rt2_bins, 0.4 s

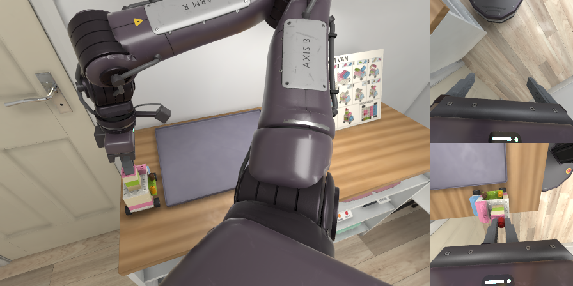R 412 -254 184, 9 8 -99, -70 71 0, 14. L 504 90 139, 0 0 -100, 0 100 0, 110. Base. Head -63 43. Camera 92 -75 545, 33 -65 -68, -89 -45 0

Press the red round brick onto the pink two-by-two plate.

0 128 128 132 128 128 128 255 128 128 128 128 128 128 0 128 128 128 128 128
